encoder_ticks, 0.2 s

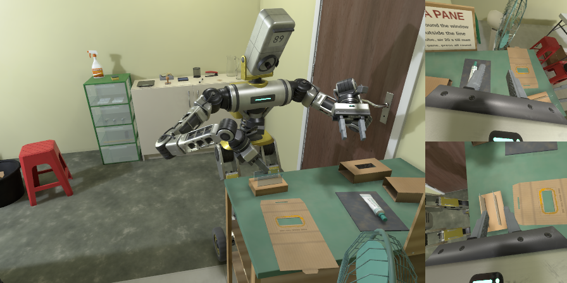R joints 51 51 -39 114 -83 83 -33, 409 -127 119, 5 64 -77, 100 -7 0, 34. L joints 58 39 -31 121 -128 88 29, 513 145 241, 74 -35 -57, -42 -91 0, 48. Torso joints 339. Base. Camera 1185 -507 638, -87 22 -44, 26 96 -4
2623,2626,1607,3349,1105,2988,1670,34,2713,2496,1698,3430,594,3046,2383,48,339,0,0,2048

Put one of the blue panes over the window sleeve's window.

2621,2623,1604,3350,1099,2984,1671,34,2714,2495,1698,3429,595,3046,2383,48,339,0,0,2048
